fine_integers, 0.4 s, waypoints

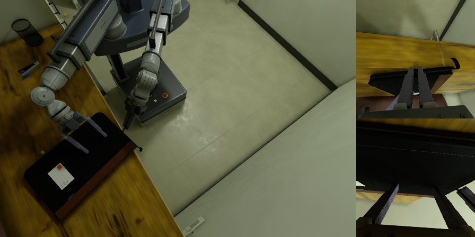R 513 -486 840, 68 18 -71, -25 97 0, 80. L 510 -344 824, 16 -61 -78, 97 25 1, 9. Camera 803 -333 1522, -26 26 -93, 56 83 7
51323,-48556,84020,-3029,23430,1242,8000,50956,-34432,82393,15591,20137,-5436,893

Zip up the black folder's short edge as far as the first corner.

51335,-48584,83818,-3024,23526,1258,8000,44478,-36175,82321,15648,20146,-5480,832
